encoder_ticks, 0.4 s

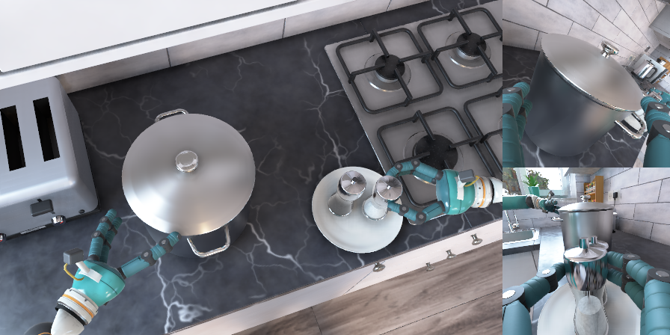R joints 44 78 -17 124 -38 23 -150, 477 -109 139, 35 94 -7, 94 -35 0, 45, tips 0 -32 145, 12 31 147, -12 31 146. L joints 169 123 -145 99 164 -43 42, 538 371 191, 64 -74 -21, -61 -65 45, 126, tips 0 75 145, 12 -74 147, -12 -74 147. Torso joints 407. Camera 252 289 1015, 38 -16 -91, -32 -95 3
2546,2939,1849,3463,1610,2308,343,45,0,-32,145,12,31,147,-12,31,146,3975,3445,398,3178,3914,1555,2528,126,0,75,145,12,-74,147,-12,-74,147,407

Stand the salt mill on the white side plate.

2529,2919,1847,3457,1599,2313,325,31,0,-17,141,12,19,144,-12,20,144,3975,3445,399,3178,3914,1555,2528,126,0,75,145,12,-74,147,-12,-74,147,407
